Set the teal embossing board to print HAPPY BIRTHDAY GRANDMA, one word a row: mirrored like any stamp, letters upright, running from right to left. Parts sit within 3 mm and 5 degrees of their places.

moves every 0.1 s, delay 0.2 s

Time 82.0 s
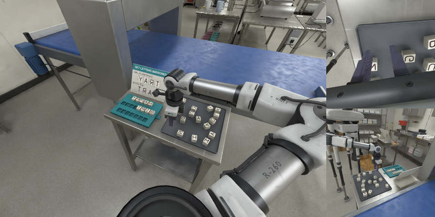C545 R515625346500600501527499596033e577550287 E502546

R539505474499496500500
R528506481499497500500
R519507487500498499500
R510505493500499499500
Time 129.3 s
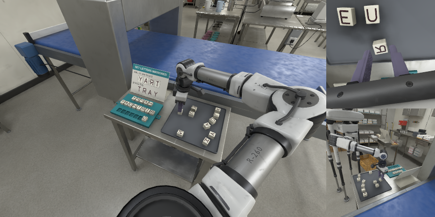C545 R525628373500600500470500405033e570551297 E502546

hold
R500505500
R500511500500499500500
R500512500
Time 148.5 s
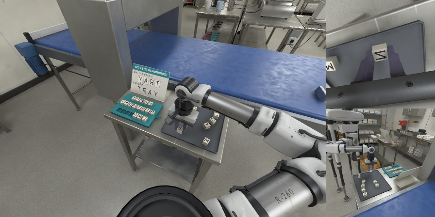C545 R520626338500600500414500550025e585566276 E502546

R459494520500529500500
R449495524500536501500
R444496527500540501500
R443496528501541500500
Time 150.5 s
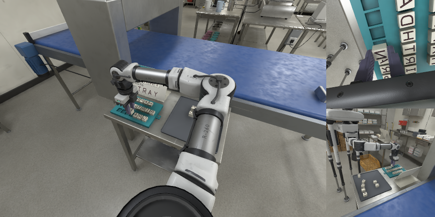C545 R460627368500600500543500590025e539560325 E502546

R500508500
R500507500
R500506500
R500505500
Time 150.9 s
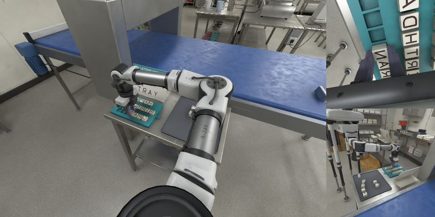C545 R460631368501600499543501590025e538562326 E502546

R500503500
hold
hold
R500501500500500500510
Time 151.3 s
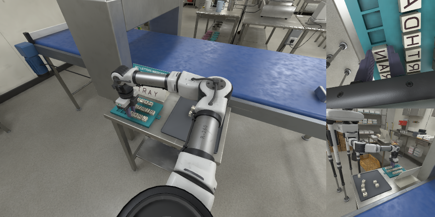C545 R460633368501600499543500590025e538563326 E502546

R500501500500500500508
hold
hold
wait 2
R500498500
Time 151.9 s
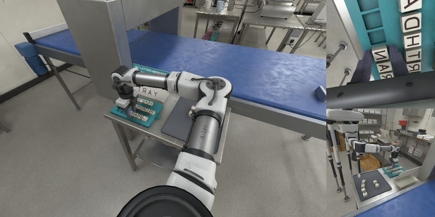C545 R460633368501600499543500590033e538563326 E502546

R500492500
R501487500500501500500
R509487499500505500500
R518490498500510500500
R531493497500518500500
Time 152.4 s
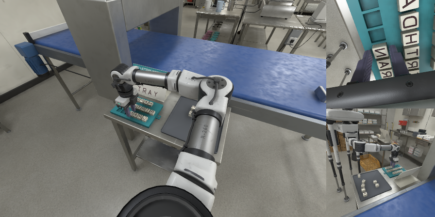C545 R461630368501600499544500590033e539562326 E502546

R544494496500525500500
R556495494500532500500
R565495493500538500500
R569496494500540500500
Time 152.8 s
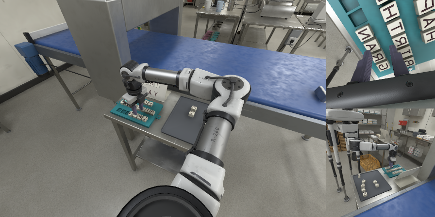C545 R473626367501600500565500576033e549558320 E502546

R569497494500540500500
R568499493500540500500
R568499493500540500500
R569500493499540500500
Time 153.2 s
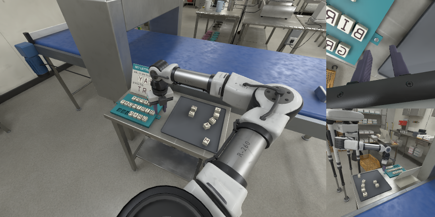C545 R502624364500600500596500527033e567555303 E502546

R569501493499540500500e522499462
R569502493500540500500
R567503493500539500500
R560503494500534500500
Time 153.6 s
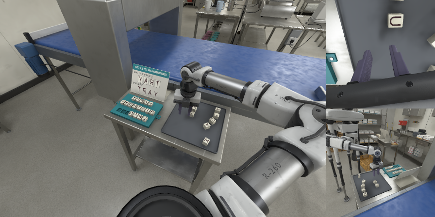C545 R532624360500600500595500468033e579553285 E502546

R550504495500528500500
R536506497500521499500
R524506498500514499500
R512504499500507499500
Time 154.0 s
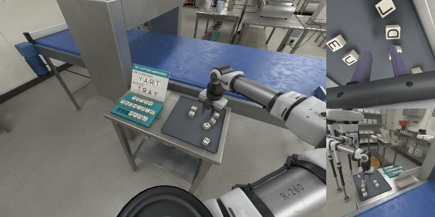C545 R557626357499600500566501425033e584552273 E502546

hold
R500500500500500500500
hold
R500501500
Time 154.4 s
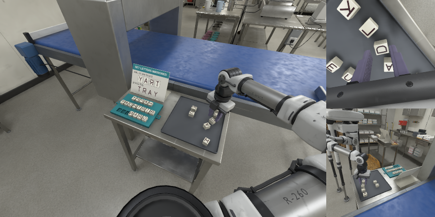C545 R564628356500600500555500417033e585553271 E502546

R500503499
R500506498
R500508499
R500509500
R500509500
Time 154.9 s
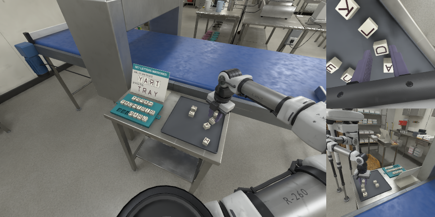C545 R564629356500600500555500417033e585553270 E502546

R500507500
R500505500
R500503500
hold
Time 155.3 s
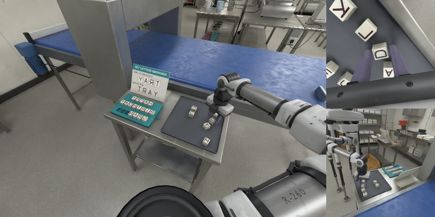C545 R564633356500600500555500417033e585555271 E502546

hold
R500500500
hold
R500500500500499500467
hold
R500500500500500500500
hold
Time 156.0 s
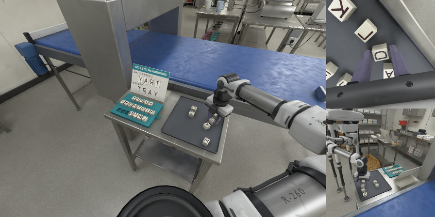C545 R564633356500600500556500417033e585556271 E502546

hold
hold
R500499500
R500495500
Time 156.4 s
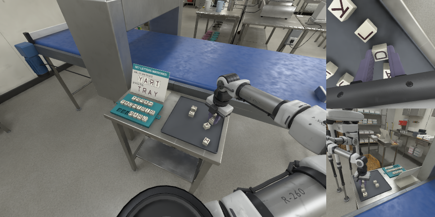C545 R564633356500600500556500417025e585556271 E502546

R500489500
R500485500
R499484500500499500500
R492487501500496500500
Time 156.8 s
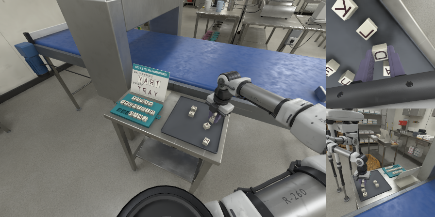C545 R564630356500600500556500417025e585554271 E502546

R483491502500491500500
R471494504500484500500
R460496505500478500500
R448496506500472500500
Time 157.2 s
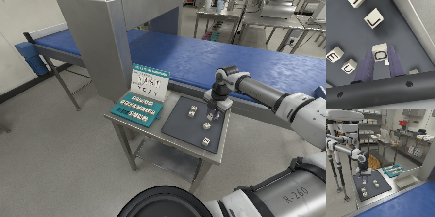C545 R559625357500600500564500423025e584552271 E502546

R440495508500467500500
R436496508500465500500
R436497508500465500500e482506537
R436497508500465500500
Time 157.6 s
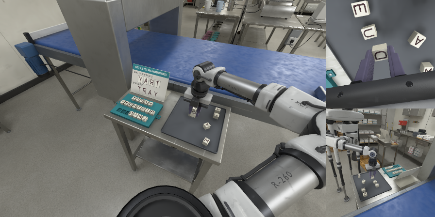C545 R536623360500600500591500458025e580551281 E502546

R436498508500465500500
R436499508500466500500
R436499508500466500500
R436499508500465501500
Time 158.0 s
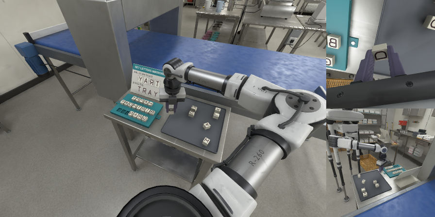C545 R508622364500600500600500509025e571553297 E502546

R437499508500465501500
R437500508501465500500
R438501508501466500500
R445502507500470500500
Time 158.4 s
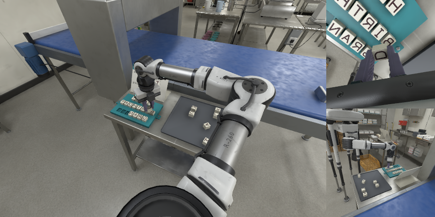C545 R484622367500600499585500553025e556555314 E502546

R454502505500475500500
R466503504501482501500
R478505503501488501500
R489508502500494500500
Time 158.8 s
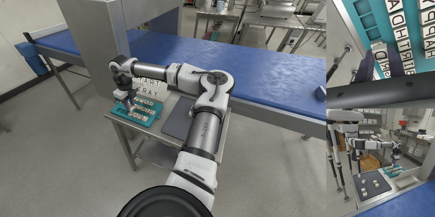C545 R458623370501600499550500586025e537558326 E502546

R496511501500498500500
R500508500
hold
hold
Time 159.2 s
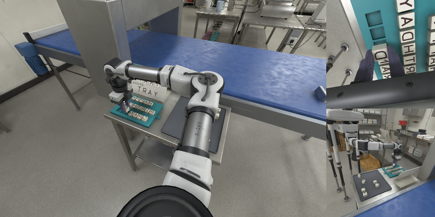C545 R454627371500600500543500590025e532560328 E502546

hold
R500505500
R500509500
R500510500
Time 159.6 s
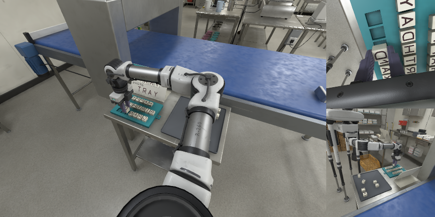C545 R454627371500600500543500590025e533561328 E502546

R500509500
R500508500
R500506500
R500505500
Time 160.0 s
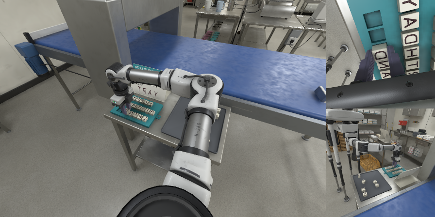C545 R454631371500600500543500590025e533562328 E502546

R500503500
R500502500
hold
hold
